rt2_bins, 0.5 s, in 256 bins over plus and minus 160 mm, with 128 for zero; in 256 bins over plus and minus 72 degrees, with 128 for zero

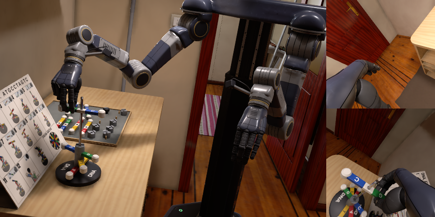R 606 -396 989, 1 6 -100, 96 27 3, 10, tips 15 34 124, 24 60 125, 5 59 125, -10 43 56, -22 42 51. L 472 126 951, 0 0 -100, -100 0 0, 96, tips 15 12 123, 21 -106 124, 4 -106 125, -13 -107 122, -28 -104 102. Base. Camera 1460 254 1417, -87 -35 -35, -41 90 12

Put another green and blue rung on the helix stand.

0 133 130 63 128 128 149 255 128 128 128 128 128 128 128 128 128 128 128 128 128 128 128 128 128 128 128 128 128 0 128 128 128 128 128 128 128 128 128 128 128 128 128 128 128 128 128 128
